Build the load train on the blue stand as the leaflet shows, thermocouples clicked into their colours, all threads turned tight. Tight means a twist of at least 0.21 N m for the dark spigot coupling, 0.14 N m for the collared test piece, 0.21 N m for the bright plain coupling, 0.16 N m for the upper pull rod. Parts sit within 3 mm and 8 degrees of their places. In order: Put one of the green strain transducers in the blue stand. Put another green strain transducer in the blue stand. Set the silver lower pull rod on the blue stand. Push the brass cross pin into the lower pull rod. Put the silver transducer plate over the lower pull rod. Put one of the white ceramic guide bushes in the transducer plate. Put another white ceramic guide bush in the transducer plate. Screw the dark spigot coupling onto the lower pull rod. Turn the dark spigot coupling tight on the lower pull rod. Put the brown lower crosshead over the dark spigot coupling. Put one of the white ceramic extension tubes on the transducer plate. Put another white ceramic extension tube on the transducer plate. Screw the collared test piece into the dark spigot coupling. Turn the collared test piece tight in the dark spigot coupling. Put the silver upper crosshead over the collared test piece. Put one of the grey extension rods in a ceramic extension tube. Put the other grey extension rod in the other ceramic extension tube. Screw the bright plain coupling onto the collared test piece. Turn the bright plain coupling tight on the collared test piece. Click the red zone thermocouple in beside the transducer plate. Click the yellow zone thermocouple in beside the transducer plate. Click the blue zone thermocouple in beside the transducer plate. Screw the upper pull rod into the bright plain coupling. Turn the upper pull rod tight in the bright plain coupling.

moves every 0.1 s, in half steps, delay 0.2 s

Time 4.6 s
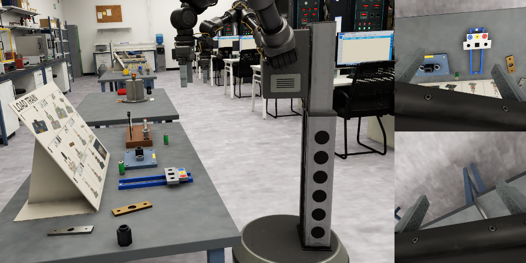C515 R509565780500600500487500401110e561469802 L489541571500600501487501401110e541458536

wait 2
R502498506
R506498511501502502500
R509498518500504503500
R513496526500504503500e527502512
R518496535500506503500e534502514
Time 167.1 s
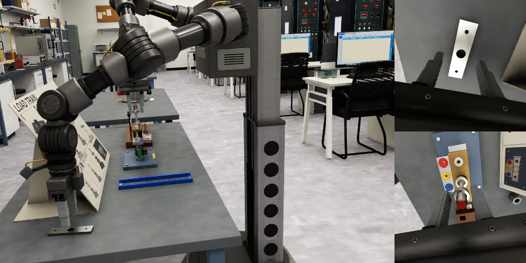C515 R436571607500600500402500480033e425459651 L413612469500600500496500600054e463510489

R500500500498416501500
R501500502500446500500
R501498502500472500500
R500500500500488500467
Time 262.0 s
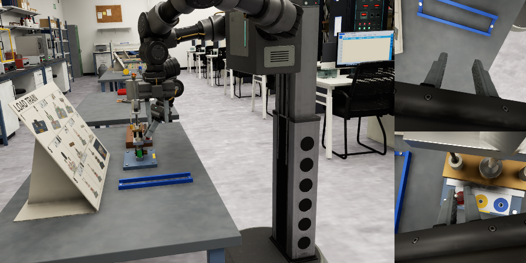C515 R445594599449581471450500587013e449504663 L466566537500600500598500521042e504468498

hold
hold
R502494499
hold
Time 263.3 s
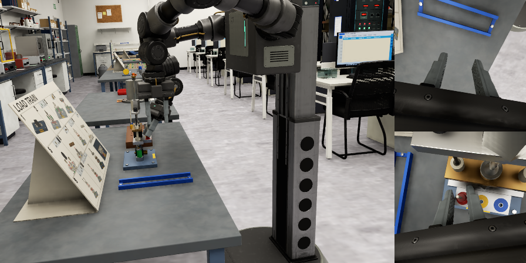C515 R445592599450582471450501587021e449502663 L466566537500600500598500521042e504468498

R517466553502500499509
R478468572
R446476587
R433482592
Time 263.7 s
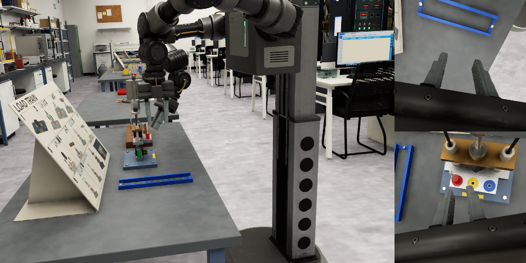C515 R452587605450582471450501587021e448497664 L466566537500600500598500521042e504468498

R433486595
R436488595
R441492596e518494647
R444496599
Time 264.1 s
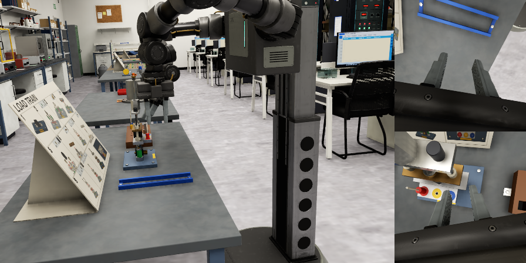C515 R440582625451582472450500587030e444494691 L465566537500600500598500521042e504468498

R448498601
R453500604
R460502607
R464504608e561502610
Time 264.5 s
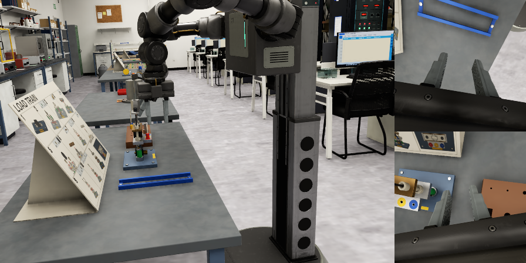C515 R428581646451582472450500587030e450493721 L466566537500600501598500521042e504468498

R471506611e566500598
R476510611e569506596
R483516613501500502500e570508585
R489518611e570506577
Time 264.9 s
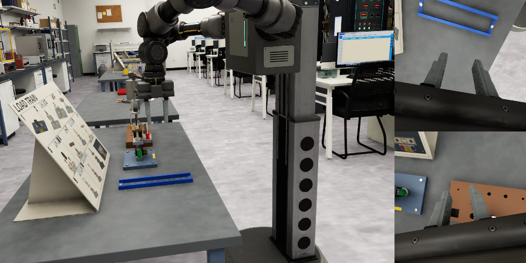C515 R421581665451582471450500587030e462494744 L466566537500600500598500521042e504468498

R494520610e571506569
R499528611e569508560
R500534608e563510550
R503546603e553516537
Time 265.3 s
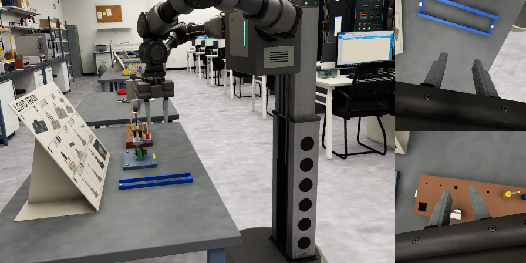C515 R418584689450582472450500587030e477496760 L466566537500600500598500521042e504468498

R499554588e532516521
R490564564e507522502
R482562535e484524487
R479550509e471524477
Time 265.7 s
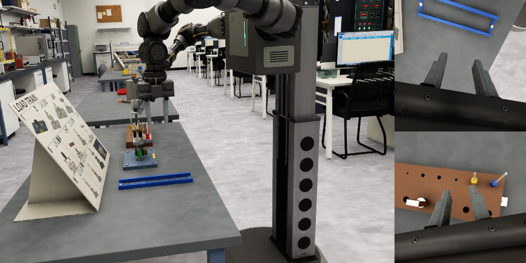C515 R418592711450582472450500587030e488498768 L466566537500600500598500521042e504468498

R482532497
R491514495
hold
hold
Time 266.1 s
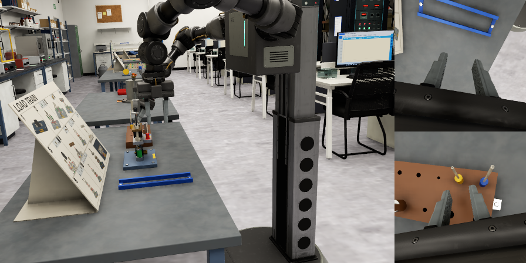C515 R414605717451582472450500587030e483503765 L466566537500600500598500521042e504468498

hold
R485510491
R471522483
R467524481
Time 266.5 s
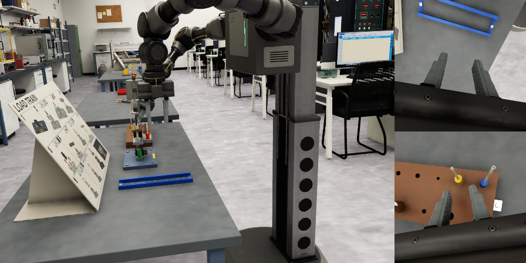C515 R414605717450582472450500587030e483503764 L466566537500600500598500521042e504468498

R475520484
R484512490
R491508495
R496504498498500501500
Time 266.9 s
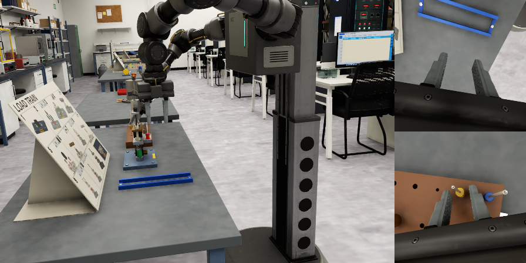C515 R408609713450582472450500587030e477506759 L466566537500600500598500521042e504468498

hold
hold
R500498500500500500470
hold
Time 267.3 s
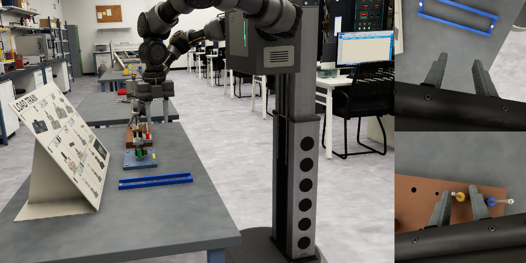C515 R407611713450582471450500587030e476508758 L466566537500600500598500521042e504468498

hold
hold
hold
hold
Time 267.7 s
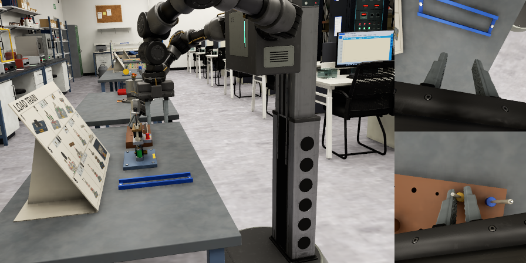C515 R407611713450582471450500587013e476508758 L466566537500600500598500521042e504468498

R500482500
R502460496
R512438477
R525430454
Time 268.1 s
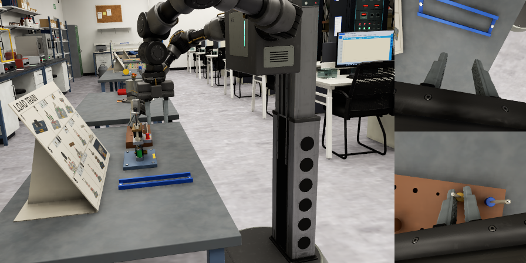C515 R407608713450582471450500587013e477507759 L466566537500600500598500521042e504468498

R537434432e502470506
R546446414e488476492
R550458403e478486482
R551466400e467490472
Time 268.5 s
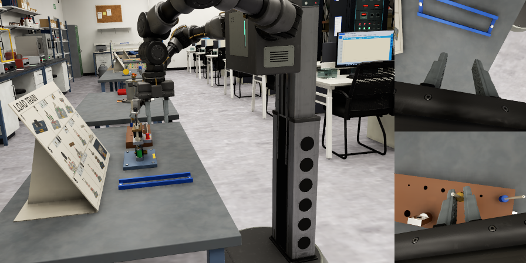C515 R413595702450582471450500587013e479501762 L466566537500600500598500521042e504468498

R551472397e456494458
R549476399e447494447
R550480396
R550482396
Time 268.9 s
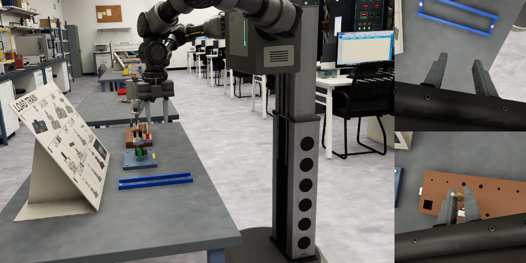C515 R423588681450582471450500587013e473498756 L466566537500600500598500521042e504468498

R549484394
R547488393
R546490394e428480356
R544492392
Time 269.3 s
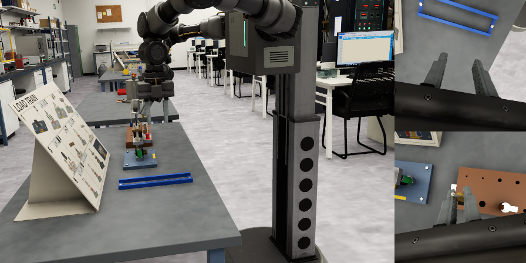C515 R433584659450582471450500587013e460498740 L466566537500600500598500521042e504468498

R543494391
R542498389
R535502390
R529504389e499492339
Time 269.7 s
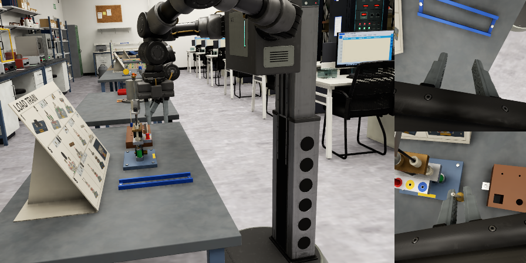C515 R441583640450582471450500586013e446494708 L466566537500600500598500521042e504468498

R519510395e508502370
R507516407e512514406
R490522433e508524453
R479524461e502522486
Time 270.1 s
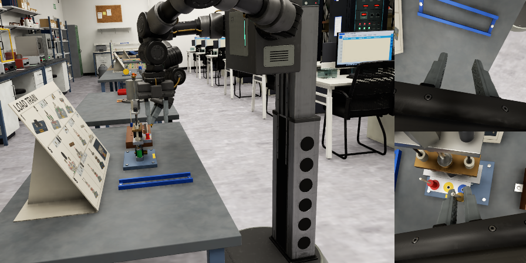C515 R447584614450582471450500587013e445493676 L466566537500600500598500521042e504468498

R480514485e500512503
hold
hold
R500498500
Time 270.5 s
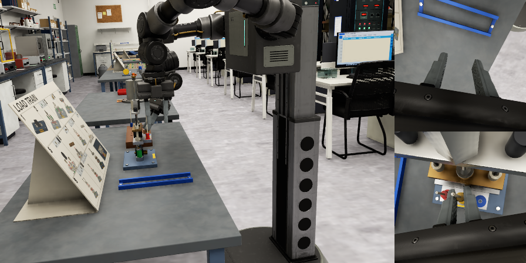C515 R444588607450582471450500587013e447497669 L466566537500600500598500521042e504468498

hold
R500504500
R501510502
R501514502
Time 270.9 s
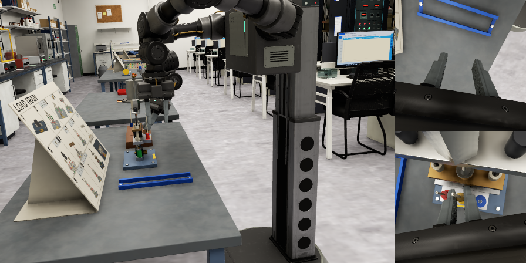C515 R444588607450582471450500587013e447497670 L466566537500600500598500521042e504468498

R500516500
R500514500
R500512500
R501510502
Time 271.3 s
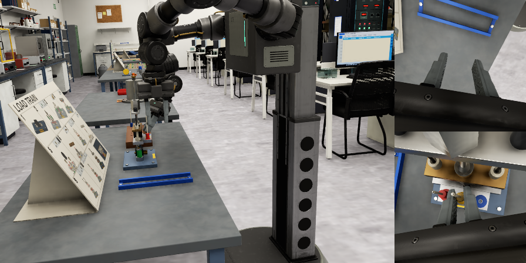C515 R444591607450582471450500587013e447499670 L466566537500600500598500521042e504468498

R500510500
R500508500
hold
hold
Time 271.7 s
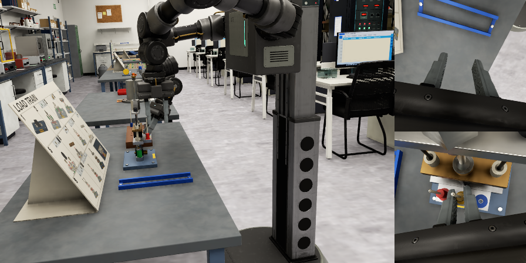C515 R444593607450582471450500587013e447501670 L466566537500600500598500521042e504468498

hold
R500508500
R500512500
R500518500
R500522500
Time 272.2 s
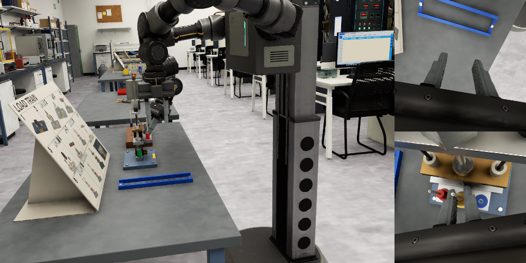C515 R444593607450581471450500587013e447502670 L466566537500600500598500521042e504468498

hold
hold
hold
R499510498
R497502500
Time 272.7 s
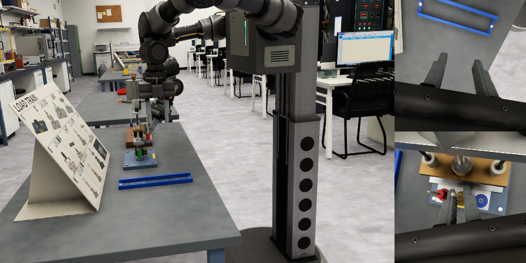C515 R444593607449581471450500587013e447502670 L466566537500600500598500521042e504468498

R499496498
R499494498
R502494499
hold
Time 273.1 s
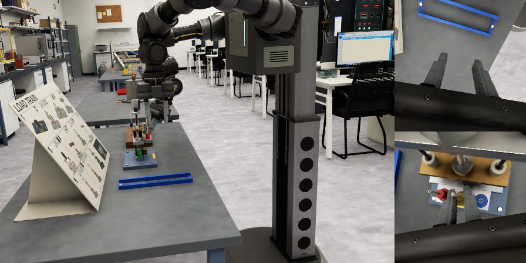C515 R444593607450581471450500587013e447502670 L466566537500600500598500521042e504468498

hold
R503494500500500500510
R503494500500500500509
hold
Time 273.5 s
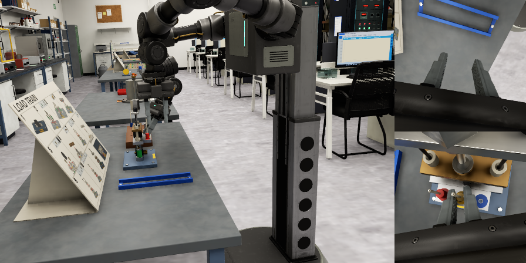C515 R444593607450582471450500587013e447502670 L466566537500600500598500521042e504468498

hold
R503500503
R516490510
R532480521
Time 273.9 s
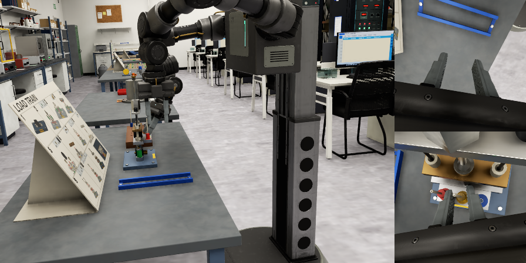C515 R444592607450582471450500587022e447501670 L466566537500600500598500521042e504468498

R535476528
R527478537500500500509e498480504
R498484555e488480546
R472492574e484488592
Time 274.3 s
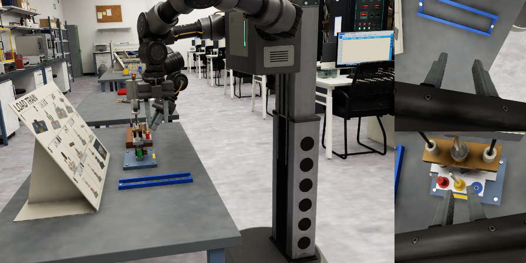C515 R449589611450582471450500587022e447499669 L466566537500600500598500521042e504468498

R453498589e487498634
R450500597e497504653
R451502601e511504661
R454502599
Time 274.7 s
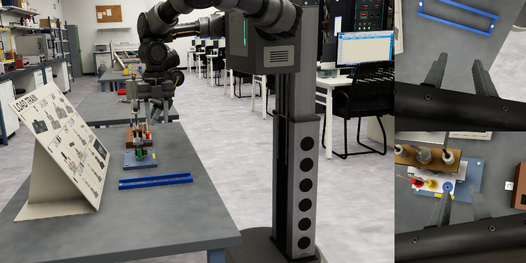C515 R445587624450582471450500587031e445496686 L466566537500600501598500521042e504468498

R456502599
R458504601
R460506604
R462508603e560502619
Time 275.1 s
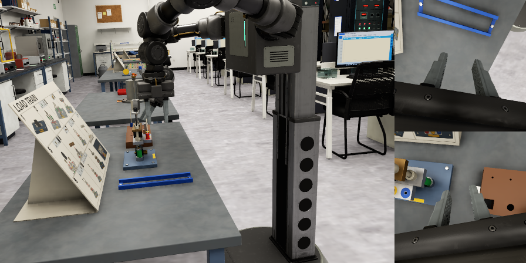C515 R434587648450582472450500587031e449497718 L466566537500600500598500521042e504468498

R465508603e563498604
R467508603e564496592
R470510603
R473512607
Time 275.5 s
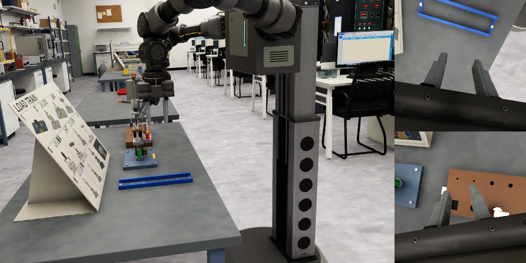C515 R427589669450582471450500587031e461498743 L466566537500600500598500521042e504468498

R476512607
R477514608
R477516606
R480520606
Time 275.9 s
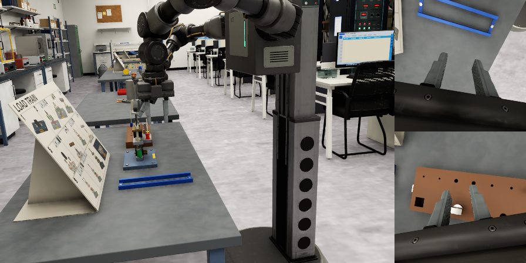C515 R421592692450582471450500587031e475498759 L466566537500600500598500521042e504468498

R481522605
R483528603
R481532592
R482536576
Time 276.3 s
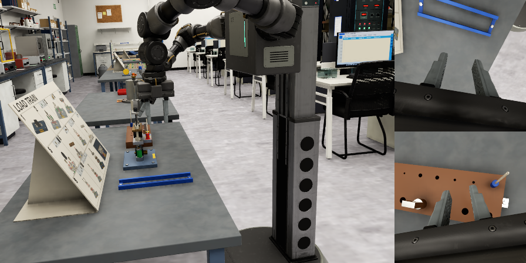C515 R417595711450582471450500587031e486499767 L466566537500600500598500521042e504468498

R480536549
R480534523
R487522506
R493508501
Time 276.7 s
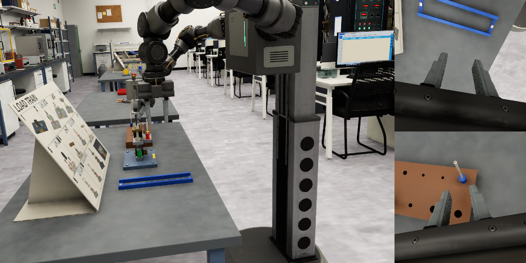C515 R413603727450582471450501587031e488501768 L466566537500600500598500521042e504468498

hold
hold
hold
R487510490502498499500
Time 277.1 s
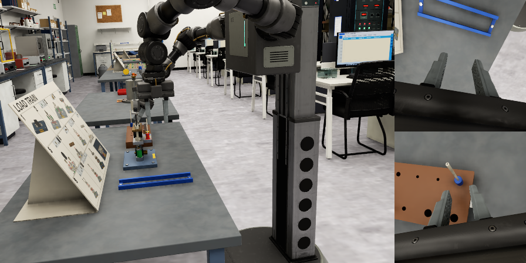C515 R412605728450582471450500587031e486503767 L466566537500600500598500521042e504468498

R473522483
R469524481
R475520484
R484512490
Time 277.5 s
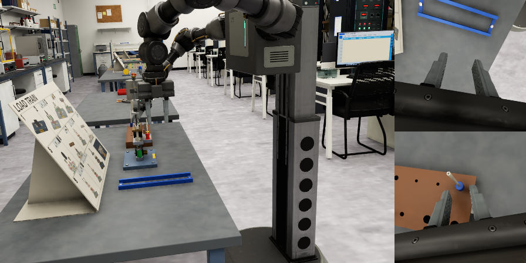C515 R408608726451582471449500586031e483505764 L466566537500600500598500521042e504468498

R491506495
hold
R499500498
hold
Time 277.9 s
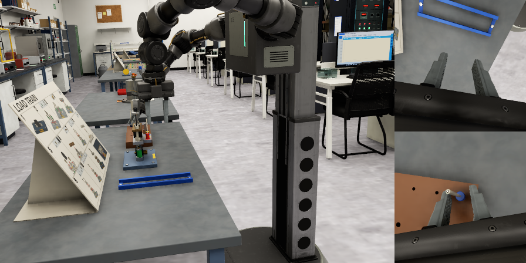C515 R405611724451582471449500586031e479507761 L466566537500600500598500521042e504468498

R500500500500500500470
hold
R500500500
hold
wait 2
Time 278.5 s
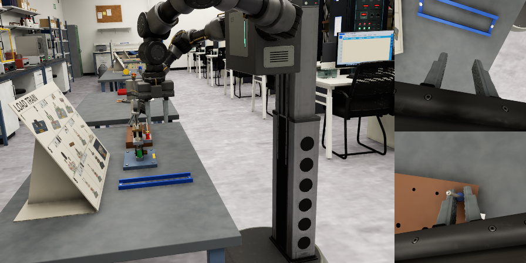C515 R405611724451582471449500586013e479507760 L466566537500600500598500521042e504468498

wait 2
R500484500
R500464497
R501444479
R502434455
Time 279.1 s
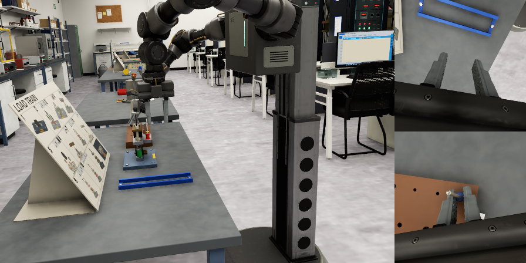C515 R405609724451582471450500586013e479507761 L466566537500600500598500521042e504468498

R505436429
R510446410e484478490
R515458401500500500500e474482480
R520466397e466482474
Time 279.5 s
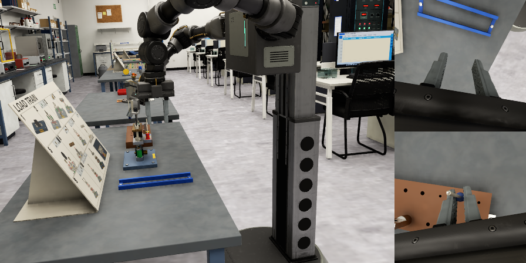C515 R405597715451582471450500586013e480501763 L466566537500600500598500521042e504468498

R525472397e462490466
R528474398
R533478397
R538484397
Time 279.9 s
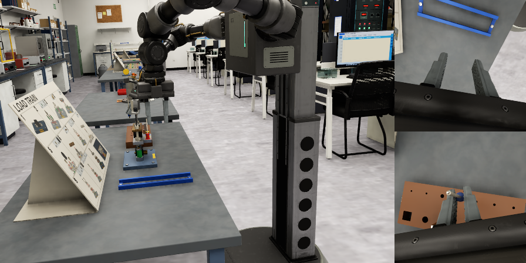C515 R409590694450582471450500586013e474498758 L466566537500600500598500521042e504469498

R538484397
R539486399e446494430
R544488401e444492424
R548490403e447494412
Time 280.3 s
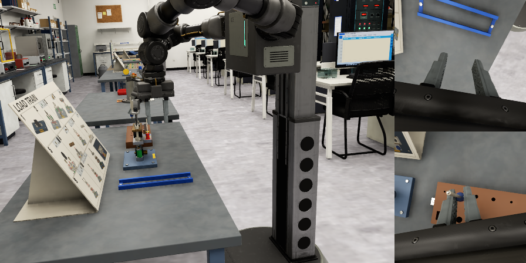C515 R416586673451582471450500586013e465498748 L466566537500600500598500521042e504468498

R550492403e446496405
R552494402e448496390
R554498405e454494378
R554500405e460496368
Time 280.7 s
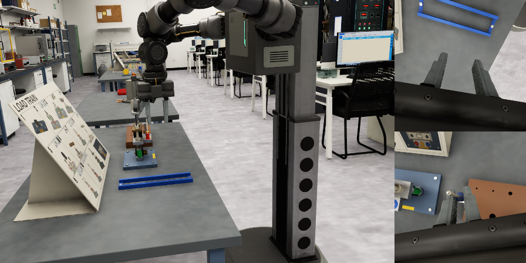C515 R427583650451582471449500586013e454497730 L466566537500600500598500521042e504468498

R556502406
R555506409
R549512414
R537516424
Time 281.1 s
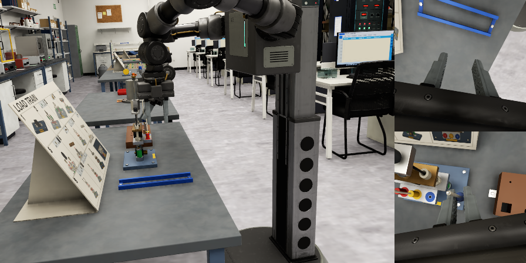C515 R437584633451582471449500586013e446496703 L466566537500600500598500521042e504468498

R515522442
R494522464
R489516483
hold
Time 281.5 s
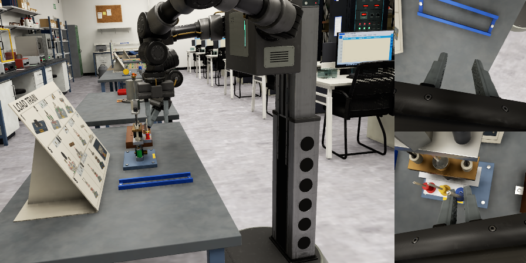C515 R444587616450582472450499586013e445499681 L466566537500600500598500521042e504468498

hold
hold
hold
R498504501
